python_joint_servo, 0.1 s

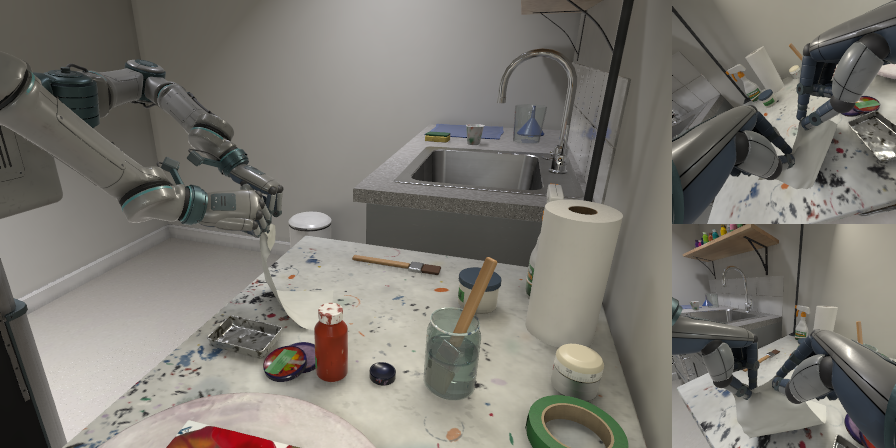R joints 119 -13 48 100 -13 38 -5, 430 297 174, -6 68 -73, 87 39 29, 0, tips 16 41 123, 17 54 121, 7 33 71, -8 29 65, -17 31 56. L joints 78 118 82 142 36 43 -129, 403 344 143, 16 -17 -97, -96 -26 -11, 0, tips 14 -41 123, 19 -51 120, 7 -33 71, -8 -29 64, -17 -31 57. Torso joints 839. Camera 916 -322 476, -43 82 -37, 89 46 -2
right.servo_j([2.080, -0.225, 0.843, 1.744, -0.233, 0.668, -0.080])
right.gripper.move(0.000)
right.move_thumb(0.016, 0.041, 0.123)
right.move_index(0.017, 0.054, 0.121)
right.move_middle(0.007, 0.033, 0.071)
right.move_ring(-0.008, 0.029, 0.065)
right.move_little(-0.017, 0.031, 0.056)
left.servo_j([1.369, 2.052, 1.432, 2.477, 0.632, 0.759, -2.247])
left.gripper.move(0.000)
left.move_thumb(0.014, -0.041, 0.123)
left.move_index(0.019, -0.051, 0.120)
left.move_middle(0.007, -0.033, 0.071)
left.move_ring(-0.008, -0.029, 0.064)
left.move_little(-0.017, -0.031, 0.057)
torso.move(0.839)

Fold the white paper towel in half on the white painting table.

right.servo_j([2.080, -0.224, 0.844, 1.745, -0.233, 0.667, -0.080])
right.move_thumb(0.017, 0.057, 0.116)
right.move_index(0.019, 0.043, 0.117)
right.move_middle(0.007, 0.033, 0.070)
right.move_ring(-0.008, 0.029, 0.063)
right.move_little(-0.016, 0.031, 0.057)
left.servo_j([1.369, 2.053, 1.431, 2.477, 0.631, 0.758, -2.247])
left.move_thumb(0.017, -0.056, 0.117)
left.move_index(0.019, -0.043, 0.117)
left.move_middle(0.007, -0.033, 0.070)
left.move_ring(-0.009, -0.029, 0.063)
left.move_little(-0.017, -0.031, 0.058)
